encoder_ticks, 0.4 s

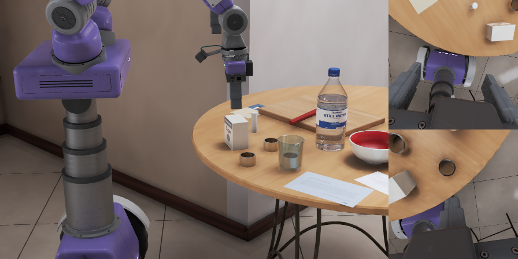R joints 14 38 -4 100 -28 36 5, 469 -313 887, 4 -1 -100, 0 -100 1, 0. L joints -35 35 -9 99 -15 56 36, 430 -3 1036, 0 0 -100, 0 -100 0, 94. Torso joints 249. Camera 357 -1879 1388, 0 94 -34, 100 -1 -2
2209,2486,1999,3188,1726,2462,2099,0,1653,2447,1942,3178,1876,2687,2460,94,249

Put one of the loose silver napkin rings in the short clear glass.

2214,2657,1973,3092,1709,2367,2126,0,1653,2447,1942,3178,1876,2687,2460,94,249
